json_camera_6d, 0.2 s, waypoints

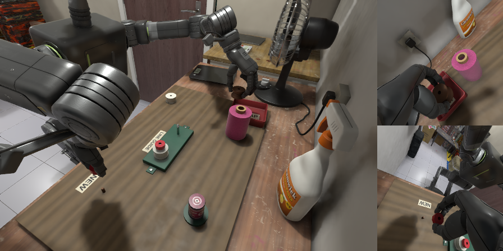R -188 83 395, -1 76 65, -71 -46 53, 19, tips 14 29 124, 24 63 126, 6 64 125, -10 43 56, -22 41 51. L 170 -118 661, -2 76 65, -79 -41 45, 36, tips 15 -20 124, 24 -71 125, 6 -71 125, -10 -42 56, -22 -42 51. Base. Camera 459, 2 -76 -65
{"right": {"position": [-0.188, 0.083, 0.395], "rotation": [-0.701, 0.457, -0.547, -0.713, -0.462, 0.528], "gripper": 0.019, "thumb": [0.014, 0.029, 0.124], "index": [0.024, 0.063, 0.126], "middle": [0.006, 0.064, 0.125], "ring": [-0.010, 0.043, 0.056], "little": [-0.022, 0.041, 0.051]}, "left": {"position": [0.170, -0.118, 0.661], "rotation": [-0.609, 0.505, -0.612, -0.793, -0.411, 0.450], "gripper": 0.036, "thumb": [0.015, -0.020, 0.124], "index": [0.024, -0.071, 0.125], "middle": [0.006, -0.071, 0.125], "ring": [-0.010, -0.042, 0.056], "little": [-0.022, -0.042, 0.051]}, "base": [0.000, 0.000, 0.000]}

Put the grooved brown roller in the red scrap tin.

{"right": {"position": [-0.189, 0.083, 0.395], "rotation": [-0.701, 0.455, -0.549, -0.713, -0.464, 0.526], "gripper": 0.004, "thumb": [0.017, 0.045, 0.119], "index": [0.023, 0.054, 0.123], "middle": [0.006, 0.056, 0.122], "ring": [-0.010, 0.042, 0.056], "little": [-0.022, 0.041, 0.051]}, "left": {"position": [0.205, -0.109, 0.675], "rotation": [-0.565, 0.531, -0.632, -0.825, -0.377, 0.421], "gripper": 0.021, "thumb": [0.016, -0.036, 0.120], "index": [0.023, -0.061, 0.123], "middle": [0.006, -0.063, 0.123], "ring": [-0.011, -0.042, 0.056], "little": [-0.022, -0.042, 0.051]}, "base": [-0.001, 0.000, 0.000]}
